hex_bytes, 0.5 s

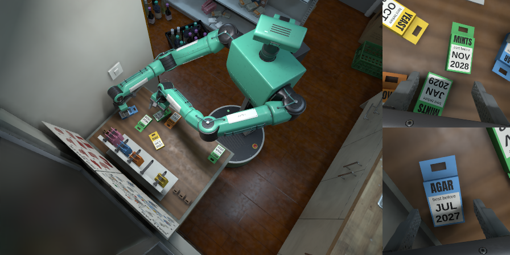R -413 1368 654, 0 100 0, 51 0 -86, 76. L -209 1318 619, -38 88 -27, -76 -14 64, 76. Base. Camera 1441, 1 93 36, 100 -1 0

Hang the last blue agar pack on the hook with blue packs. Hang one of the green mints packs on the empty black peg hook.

8008008008008008004EE5C77AB94E88259BAB8500800800800
